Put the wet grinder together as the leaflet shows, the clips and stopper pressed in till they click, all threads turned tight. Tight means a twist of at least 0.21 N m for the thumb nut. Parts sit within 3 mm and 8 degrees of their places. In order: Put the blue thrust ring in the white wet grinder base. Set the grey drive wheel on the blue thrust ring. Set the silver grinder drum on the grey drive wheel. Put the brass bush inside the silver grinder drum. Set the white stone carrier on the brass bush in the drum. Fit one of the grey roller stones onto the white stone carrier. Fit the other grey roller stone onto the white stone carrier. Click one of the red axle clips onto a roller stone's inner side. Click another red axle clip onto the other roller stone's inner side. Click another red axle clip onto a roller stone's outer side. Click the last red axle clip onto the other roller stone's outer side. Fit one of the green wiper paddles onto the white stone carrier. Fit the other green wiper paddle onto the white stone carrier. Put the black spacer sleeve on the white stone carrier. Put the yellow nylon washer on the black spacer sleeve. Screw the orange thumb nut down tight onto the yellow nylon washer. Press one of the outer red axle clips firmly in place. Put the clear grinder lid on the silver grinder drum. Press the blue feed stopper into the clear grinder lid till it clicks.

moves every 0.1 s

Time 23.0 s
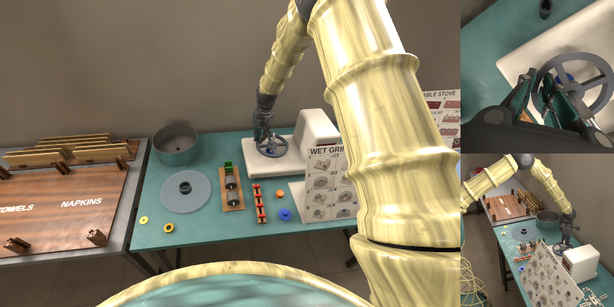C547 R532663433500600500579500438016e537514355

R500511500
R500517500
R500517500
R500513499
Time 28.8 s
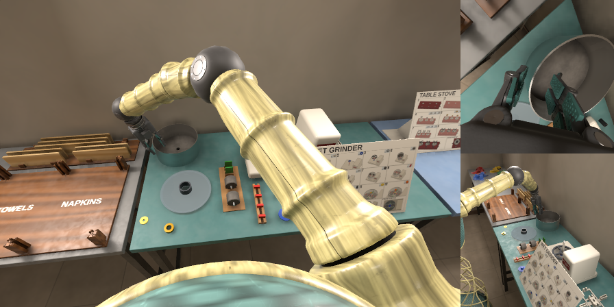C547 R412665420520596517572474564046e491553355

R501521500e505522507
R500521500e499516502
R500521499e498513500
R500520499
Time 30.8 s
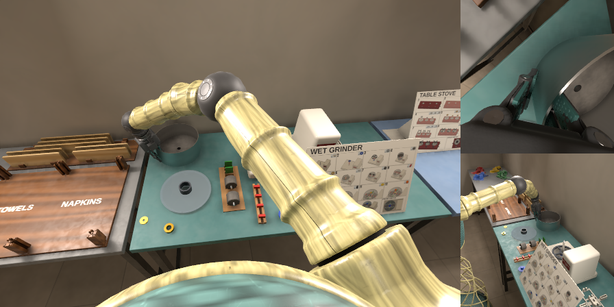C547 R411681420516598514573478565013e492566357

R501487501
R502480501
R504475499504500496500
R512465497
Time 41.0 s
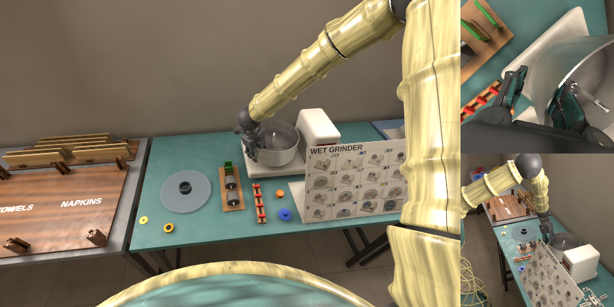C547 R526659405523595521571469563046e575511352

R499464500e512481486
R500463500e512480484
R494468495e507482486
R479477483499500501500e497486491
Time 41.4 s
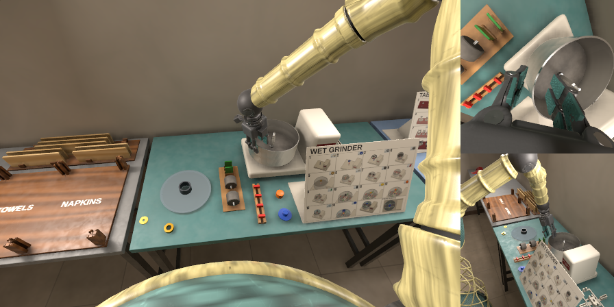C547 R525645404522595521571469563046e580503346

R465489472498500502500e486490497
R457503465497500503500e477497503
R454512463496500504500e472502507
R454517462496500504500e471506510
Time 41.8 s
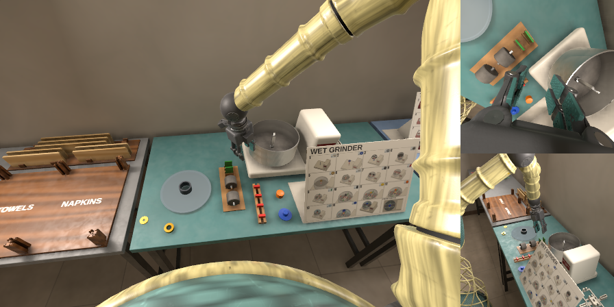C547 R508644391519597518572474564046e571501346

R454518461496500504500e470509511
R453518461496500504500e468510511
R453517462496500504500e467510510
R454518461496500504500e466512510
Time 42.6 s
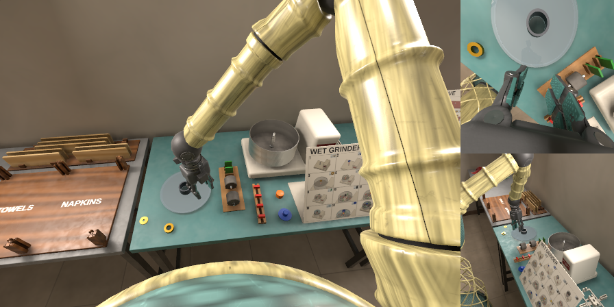C547 R468660357508599507574489566046e540510354

R454518462496500504500e462517505
R455519462496500505500e461519504
R457520464497500504500e461520502
R461522467497500504500e463521501
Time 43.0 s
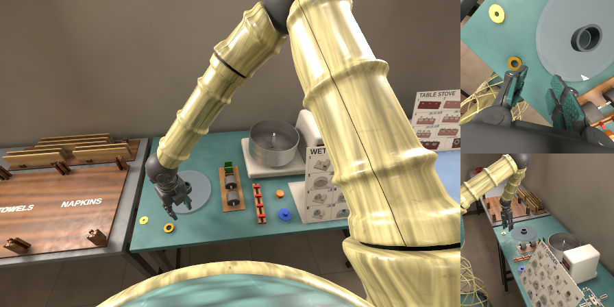C547 R449669341503600502575496566046e522518355

R470521475498500503500e469519500
R482517485
R492511493
hold
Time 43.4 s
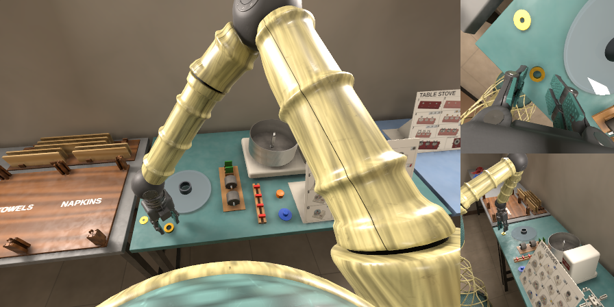C547 R441676334501600500575499566046e511524354

hold
hold
hold
hold
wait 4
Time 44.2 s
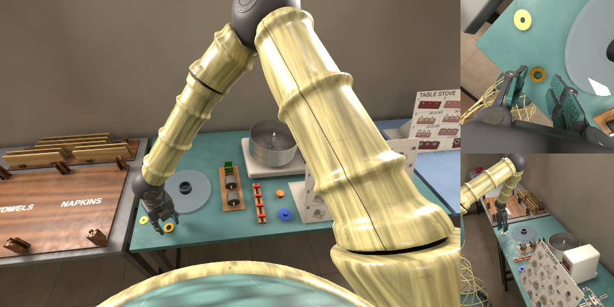C547 R440676334500600500575500566046e511524354

R499506501500500500503
R499512501
R499517501
R499518502e494514504
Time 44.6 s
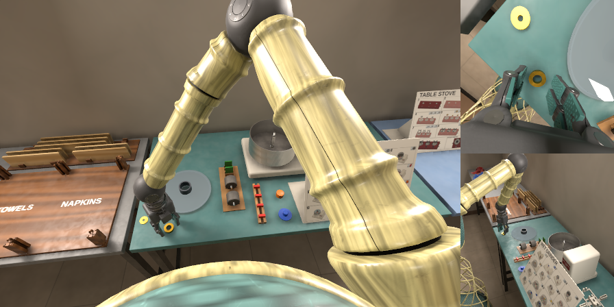C547 R440682334500600500575500567049e509527355

R500516501e495514504
R500513500e494510502
R500507500e497504501
Re499501500
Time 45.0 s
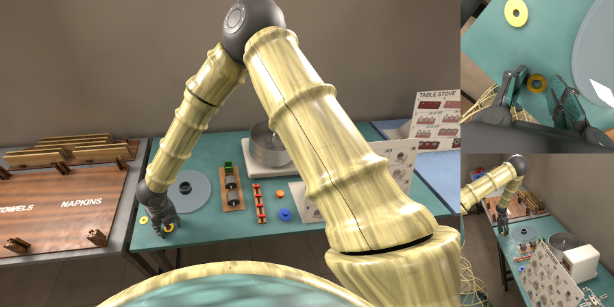C547 R440686335500600500575500566049e507532356

hold
hold
R500500500500500500480
hold
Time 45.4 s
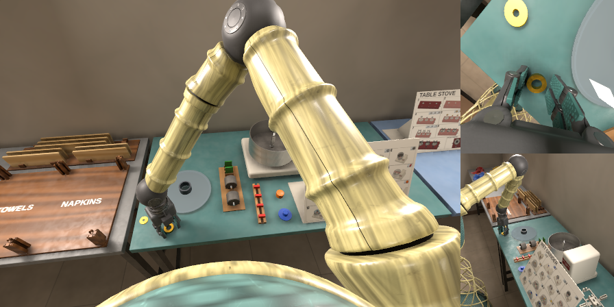C547 R440686335500600500575500566036e507531356

hold
hold
R500498499
R500492500
R502483502
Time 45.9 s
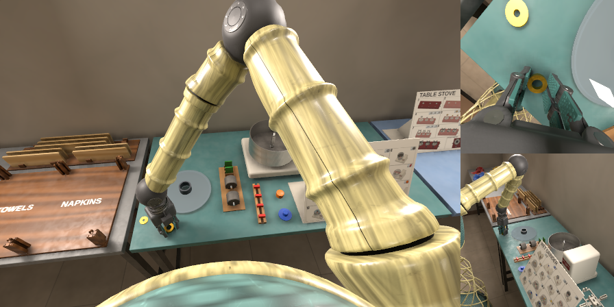C547 R440685335500600500575500566034e507530356

R510471509
R520462517e540475502
R531461525e555477505
R540466533e560479504
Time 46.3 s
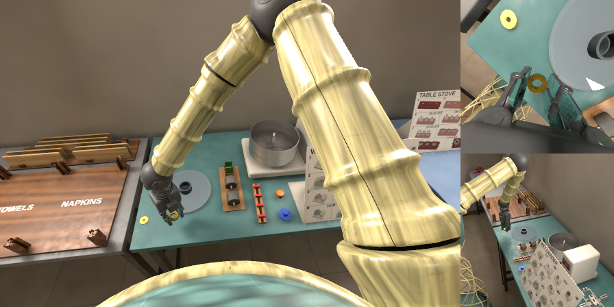C547 R448671341500600501575500566034e523520356

R544472537e562484503
R545476538e562489502
R547479539e560491499
R547481539e557492496
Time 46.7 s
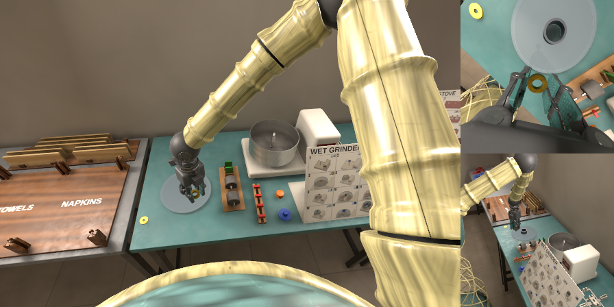C547 R467660357500600500575500566034e550515357

R547481539e557495494
R546481539e555497493
R546481539e553498491
R547481539e550500489
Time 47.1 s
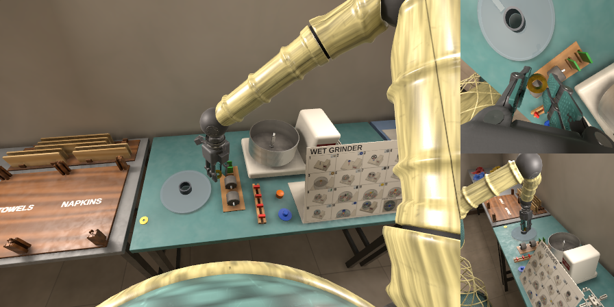C547 R487652374500600500575501567034e574514354

R547481540e548501487
R547480540e544502487
R546480539e541503487
R546481539e538504487
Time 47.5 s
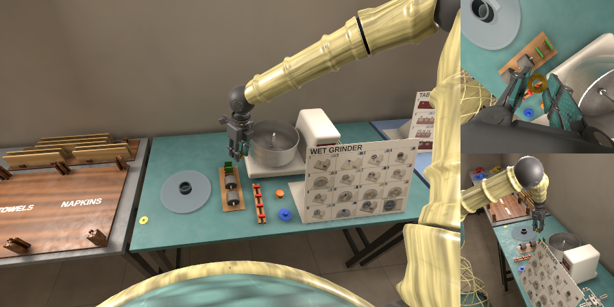C547 R507643391499600499575501566034e595515348

R546482539e534505487
R547483539e531506488
R548486540501501499500e528509490
R547491539e523511493
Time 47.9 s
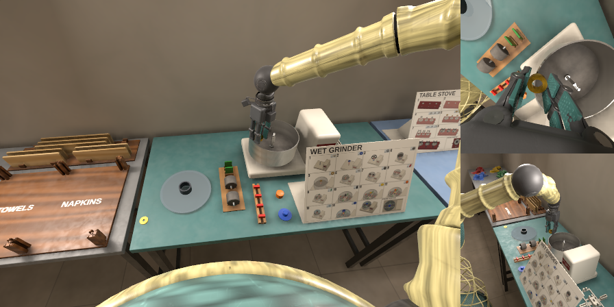C547 R528636408499600499575501566034e609518343

R544500537e517513497
R538508532e512515501
R525513522
R513513512
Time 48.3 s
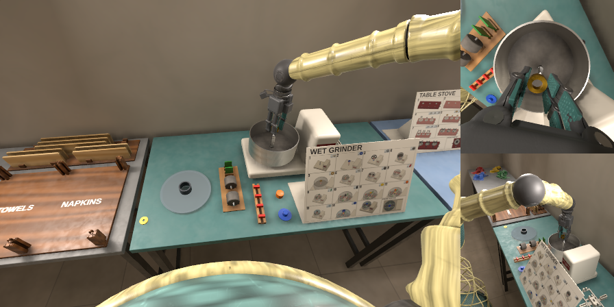C547 R544638421500600499575501566034e615525342

R504507504
hold
hold
hold
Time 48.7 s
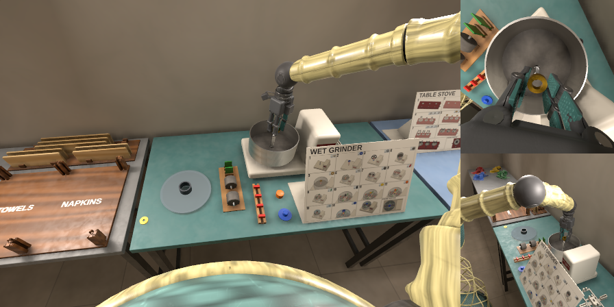C547 R545640423500600500575500566034e615526343

hold
R499500500
hold
R498499499
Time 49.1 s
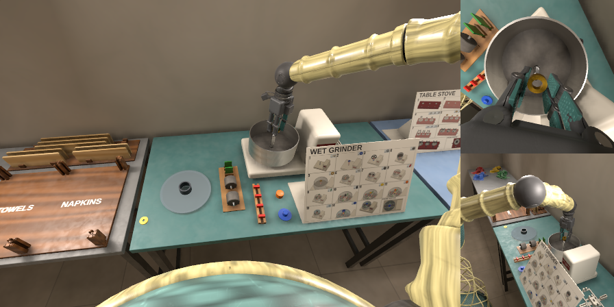C547 R545640423500600500575500566034e615526343

hold
R499500500
hold
hold
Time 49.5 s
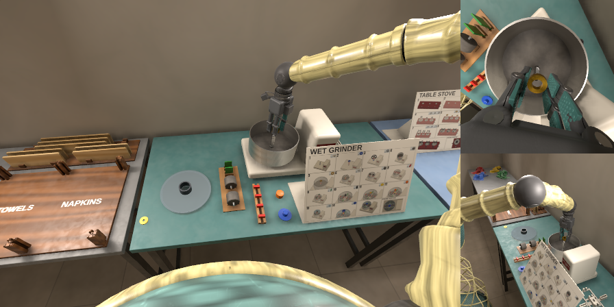C547 R545641423500600500575500566034e615526343

hold
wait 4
R499504499
R498509499
R498516499
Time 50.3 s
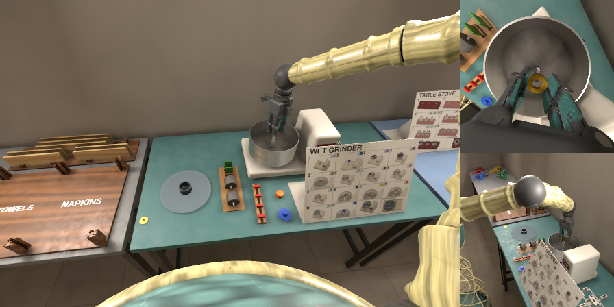C547 R545642423500600500575500566034e614526344

R499521500e498511506
R499524500e498514507
R500525499
R500524499
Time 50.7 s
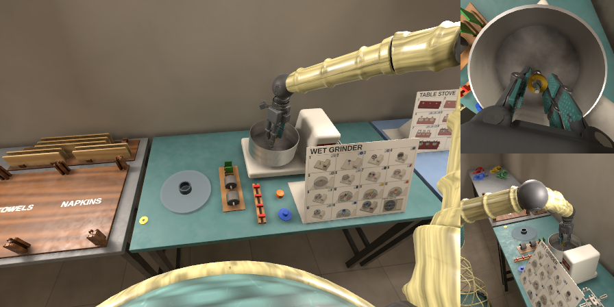C547 R544652422500600500575500566034e612531347

R499524499
R499522500
R500520500e498512506
R500514500
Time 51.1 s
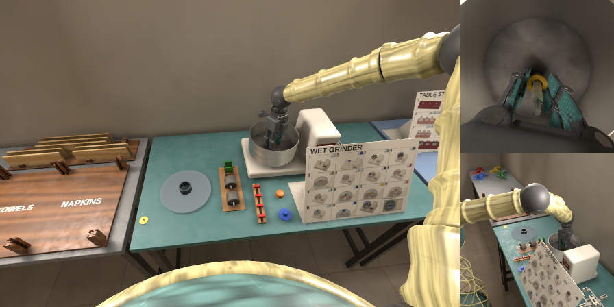C547 R545662422500600500575500566034e611536350

R500507500
R499502499
R499500499
hold
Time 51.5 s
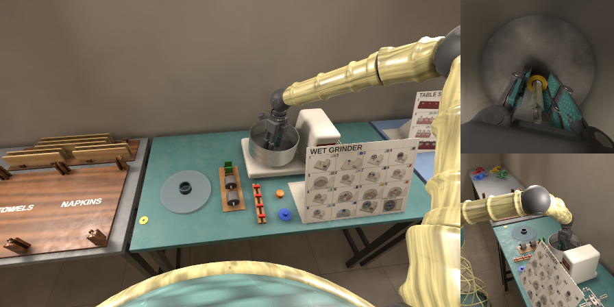C547 R544664423500600500575500566034e611537351

hold
hold
R499500500500500500511
hold
hold
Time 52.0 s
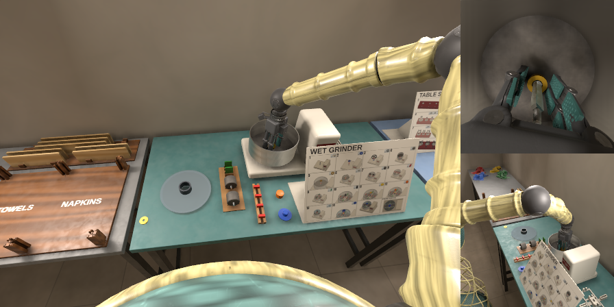C547 R544664423500600500575500566045e611537351

hold
R500498499
R500492499
R500484500
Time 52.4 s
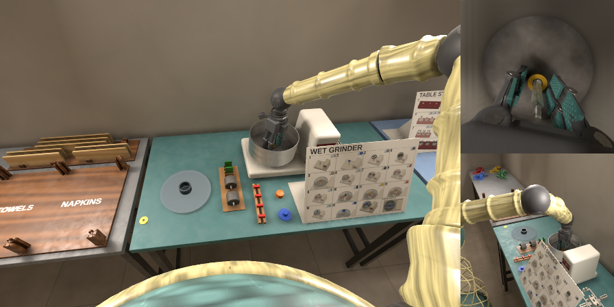C547 R544662422500600500575500566045e611536350

R499474500
R499466500e507485490
R500462500e508485489
R502461500500499500500e508484488
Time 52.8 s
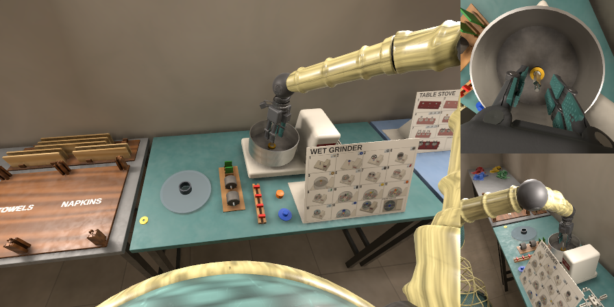C547 R545648423500600500575500566045e613530346

R510460499500497500500e513484484
R521459498500495500500e520486480
R536461499500491500500e528491476
R548465502500488500500e533497474
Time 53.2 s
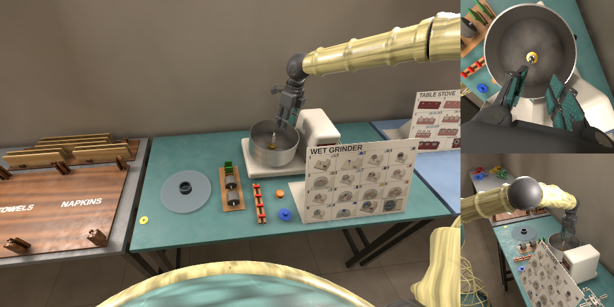C547 R556631422500600501568500574045e622524338

R556475504499486500500e534505475
R559483506499486499500e532509477
R560490506500486499500e530512478
R561493506500486499500e527512479
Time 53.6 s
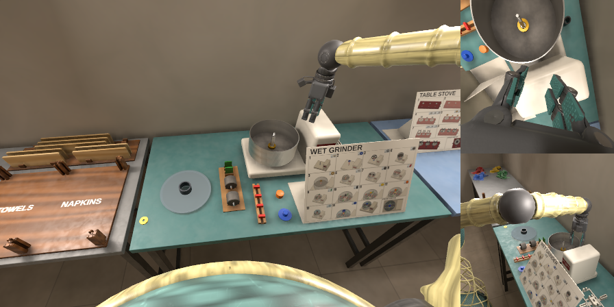C547 R578624424499600500553500585045e636527326

R562497505500486499500e525514481
R562500505500486499500e523515482
R562506505500486499500e521517484
R559512504500486499500e518518487
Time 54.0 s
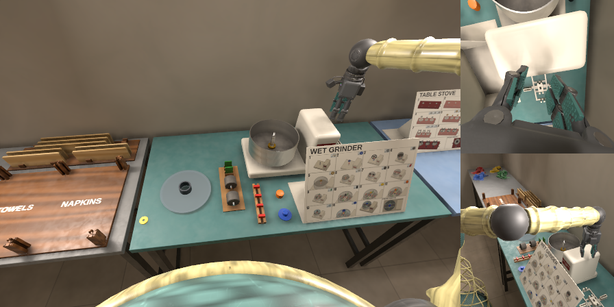C547 R608625427500600500531501595045e647534319

R555523504501486499500e515520491
R550534503501486499500e512523496
R542543502500486499500e508524500
R535550502500486499500e505525504
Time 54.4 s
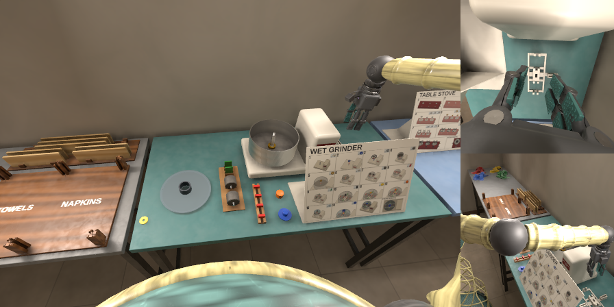C547 R629640428500600499511501599045e652543316

R529555502501486500500
R525556501501487500500
R521554501501489499500
R516548501501491499500e497522510
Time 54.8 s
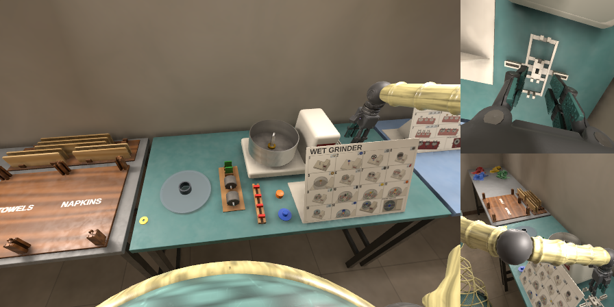C547 R640664429500600499492500600045e652554320

R510534500e498518508
R506521499e499512505
R502509500
hold
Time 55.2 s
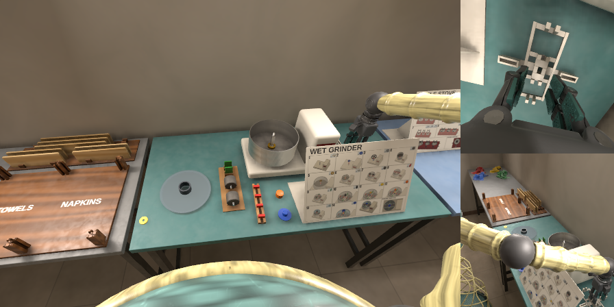C547 R642672429500600500490500599045e651559322

hold
hold
hold
hold
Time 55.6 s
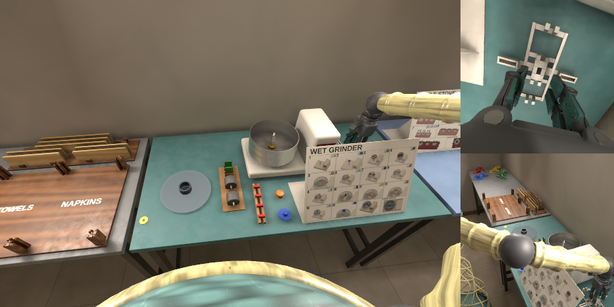C547 R642672429500600500490500600045e652559322

hold
R500498499
R499498499
hold
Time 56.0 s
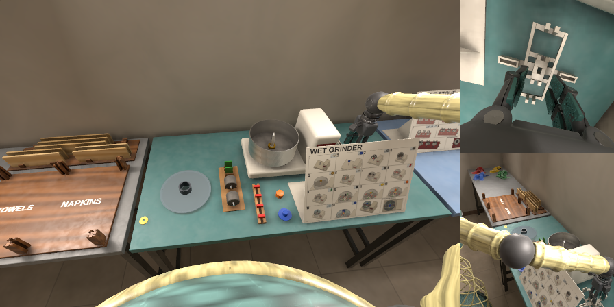C547 R642672429500600500490500600045e652559322

hold
hold
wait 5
R496503500500499500497
R493508499
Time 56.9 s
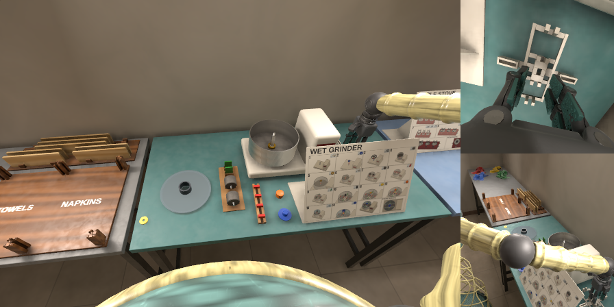C547 R641673429500600500489500599042e651559322

R491513499500498500500
R492515500
R495516500
R498516499
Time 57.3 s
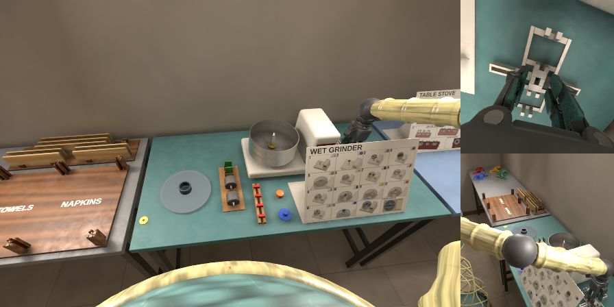C547 R639680429500600500488500599042e650561325

R499514499
R499511499
R499505499
R499501500
